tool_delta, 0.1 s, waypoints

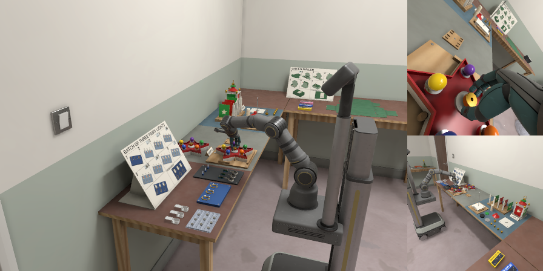R 176 798 1826, 0 100 0, 60 0 80, 30, tips 13 18 104, 20 61 105, 5 60 105. Base. Camera 1640, 0 37 93, 100 1 0

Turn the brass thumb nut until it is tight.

R499499500500500439501t500500500i500499500m500500500 B500500500
